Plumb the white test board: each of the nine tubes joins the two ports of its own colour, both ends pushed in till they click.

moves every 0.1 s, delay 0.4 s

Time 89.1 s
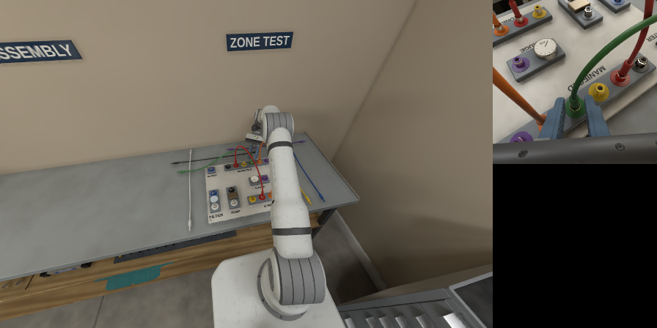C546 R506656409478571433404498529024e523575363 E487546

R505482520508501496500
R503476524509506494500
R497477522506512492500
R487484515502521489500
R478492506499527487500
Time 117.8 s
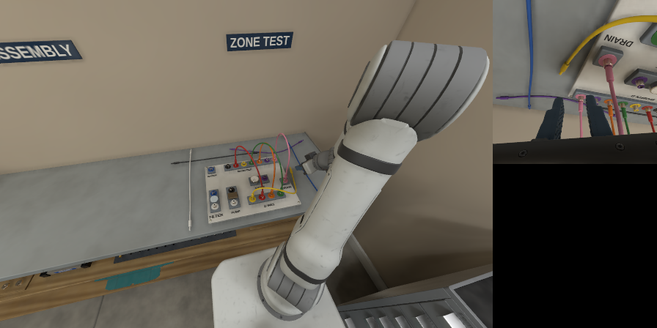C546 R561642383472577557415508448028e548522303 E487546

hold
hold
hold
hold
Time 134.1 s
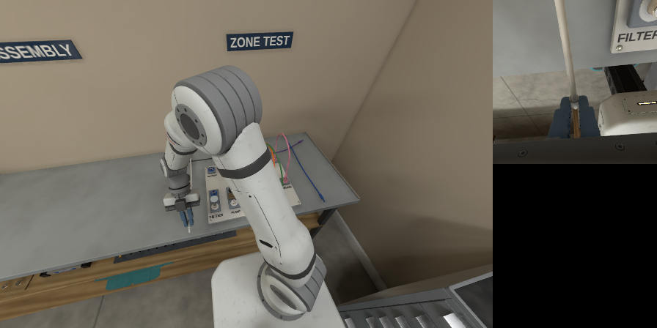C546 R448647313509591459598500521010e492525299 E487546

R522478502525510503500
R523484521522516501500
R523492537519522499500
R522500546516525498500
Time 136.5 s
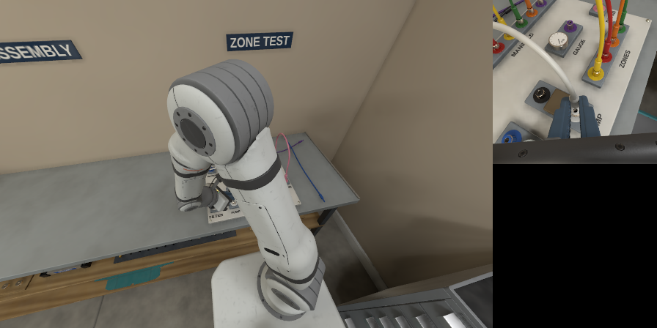C546 R486648346551571548570498428010e492524294 E487546

hold
hold
hold
hold
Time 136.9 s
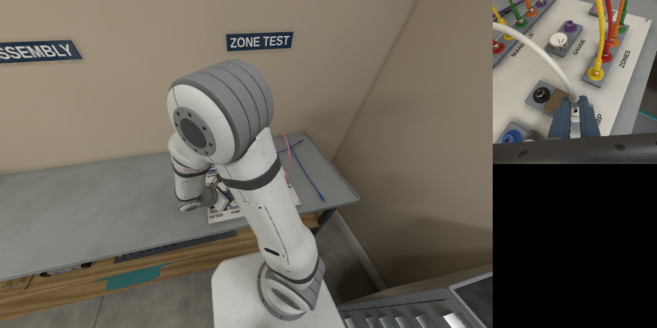C546 R486648346551571548570498428010e492524294 E487546

hold
R500500500
R499503500
R498507500
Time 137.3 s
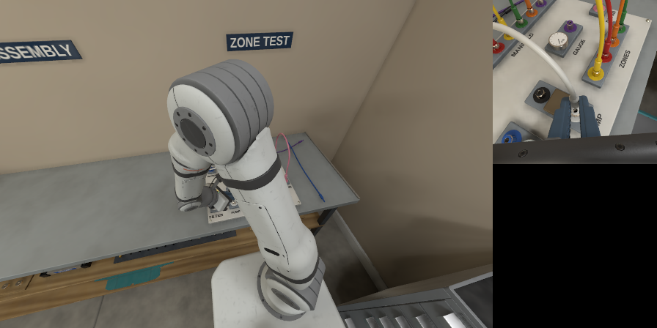C546 R486648346551571548570498428010e492524294 E487546

R499508500
R500507500
R500506499
R500507500
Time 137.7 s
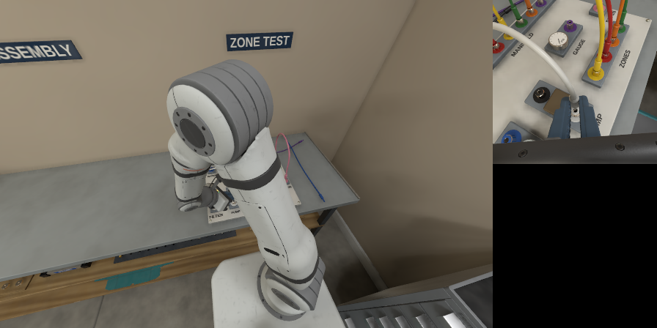C546 R486649346551571548570498428010e492524295 E487546

R500509500
R501512500
R501516501499500501500
R501516501
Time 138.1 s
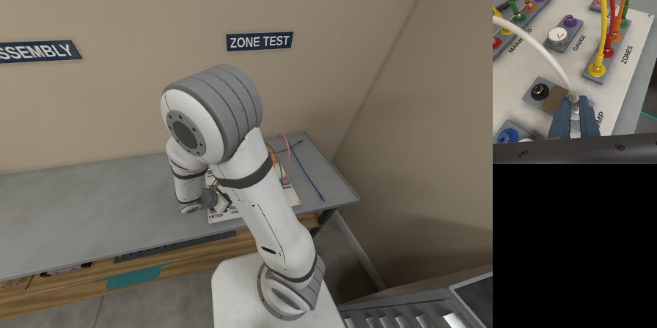C546 R485652346551571548570498428010e489526296 E487546

R501517501
R501517502
hold
R501512501
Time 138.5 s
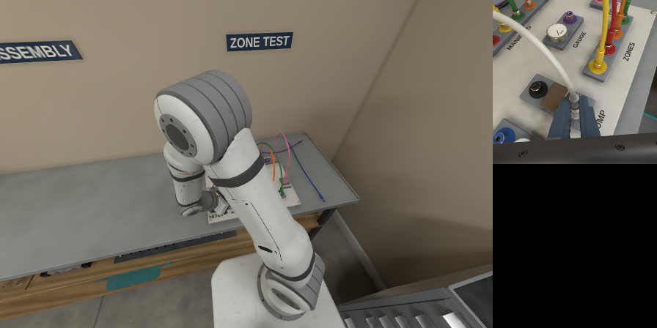C546 R485655346552570549570498428010e485528298 E487546

R501506501
R500499500497500502500
R500498500
hold
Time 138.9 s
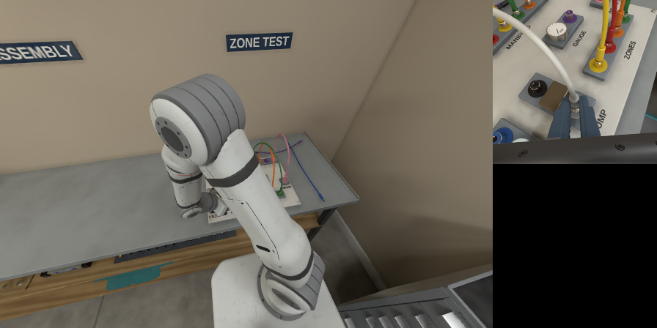C546 R485656346552569549570499428010e483529299 E487546

R500498499
hold
R500498499500500499514
hold
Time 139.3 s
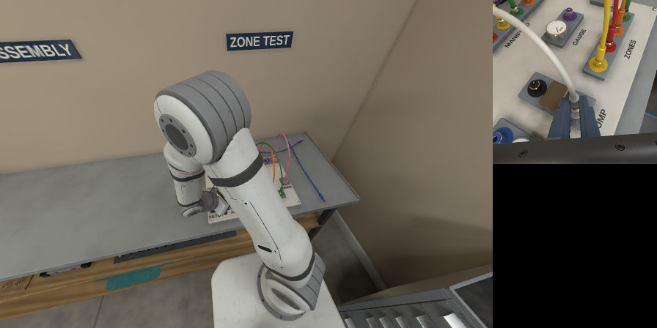C546 R485656346551571548570498428010e486528298 E487546

R500499499
hold
hold
hold
hold
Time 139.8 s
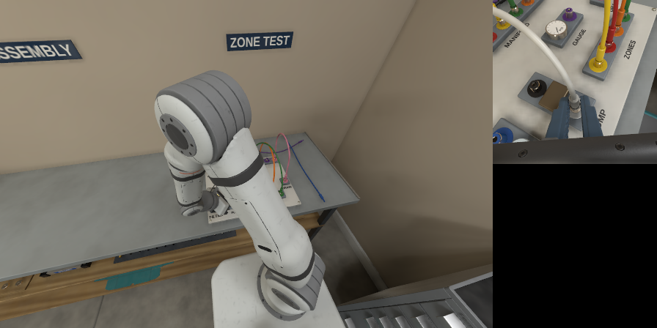C546 R486656346552571547570498428018e486528298 E487546

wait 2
R493492494
R485483487500500501500
R477478486499501504500
R472479494496503508500
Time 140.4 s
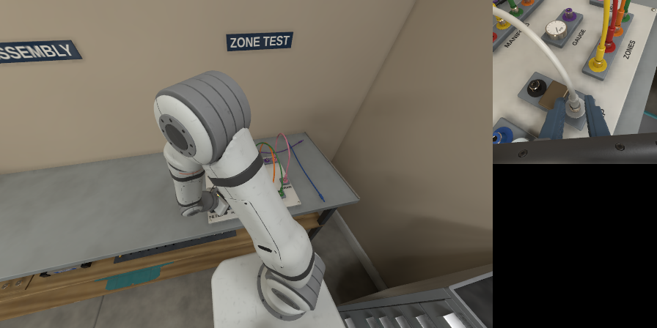C546 R485656345552571548570497428024e485528298 E487546

R471488514492506516500
R473498532489509523500
R474503542488510526500
R472504544488509526500
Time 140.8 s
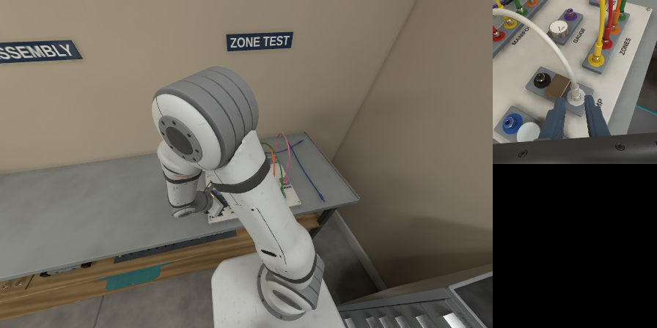C546 R480650342550573547569499428024e489525293 E487546

R471503543488509525500
R470501542489509525500
R469500542489509526500
R468499542489509526500
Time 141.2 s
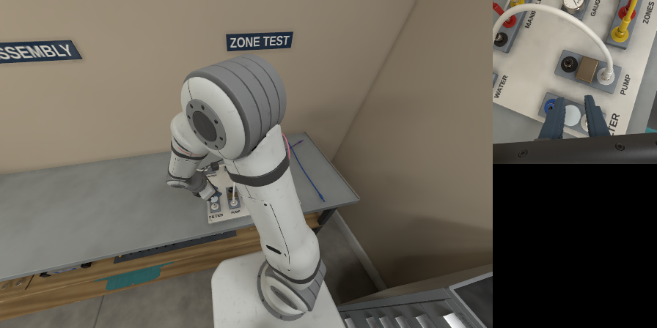C546 R467648352530590530559507420024e496523297 E487546

R468498542488509526500
R469497542488509527500
R470497543488509528500
R471499543488509527500
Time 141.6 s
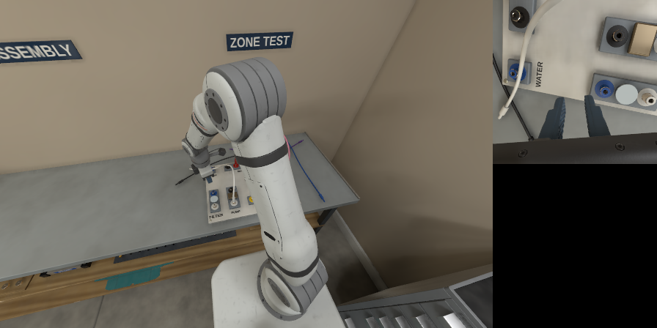C546 R454648370498599511544511411024e498527309 E487546

R472503539489509525500
R475508533490508522500
R482513521493505515500
R488516510496502509500
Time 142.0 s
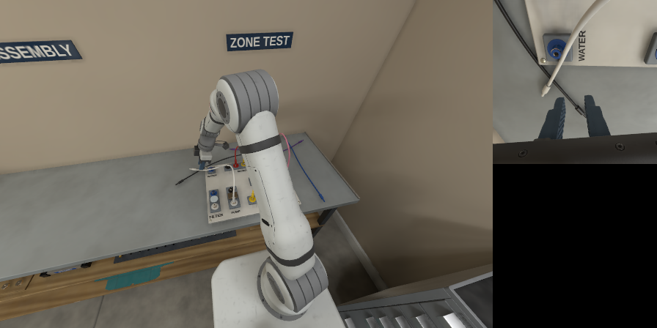C546 R443647387466594499529509405024e499536326 E487546

R493510502498501504500
hold
hold
R500501498
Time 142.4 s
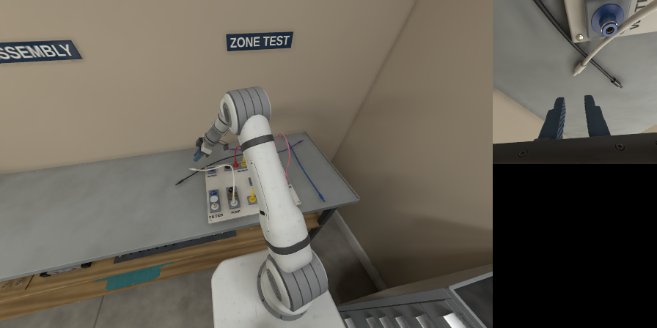C546 R432649403436577492514502401024e498548340 E487546

R500502499500501500500
R499506496500505497500
R497511493500509495500
R495518490500512493500
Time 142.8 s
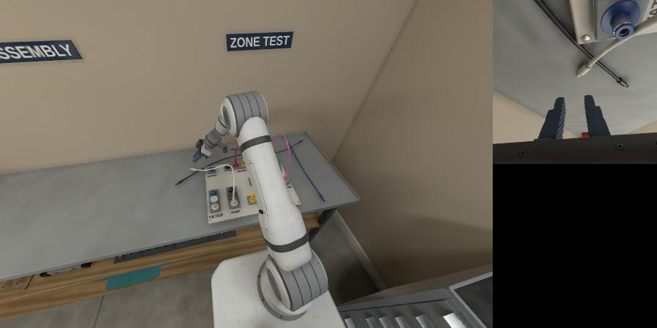C546 R430653405432573491513500401024e497551343 E487546

R494523490500513492500
R495523493500511493500
R496521495500507496500
R498517497500503498500
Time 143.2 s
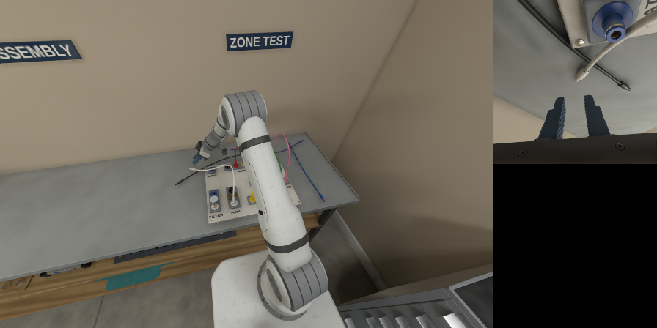C546 R429655403434575496506500400024e496550341 E487546

R499512499500501499500
hold
R500502500
hold
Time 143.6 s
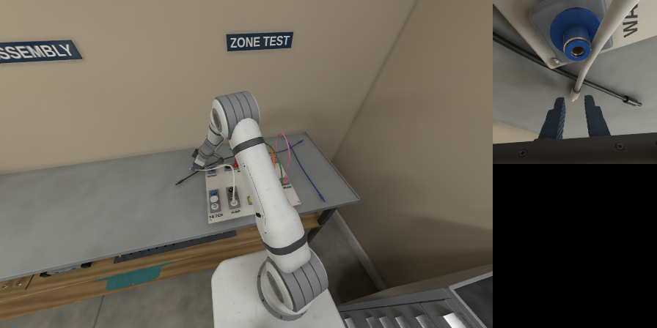C546 R427665400442581505491500400024e492550339 E487546

hold
R500502500500500500476
hold
hold
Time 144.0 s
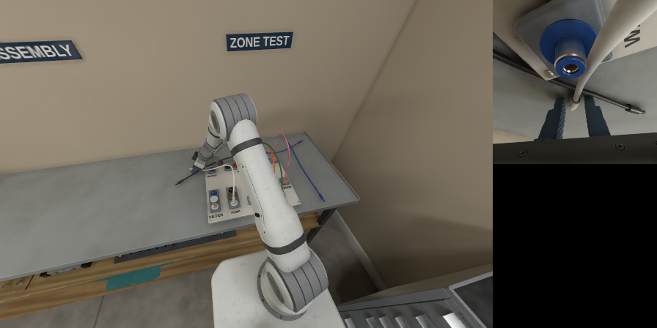C546 R427667400442582506489500401024e491552340 E487546

R500502500
hold
hold
hold
hold
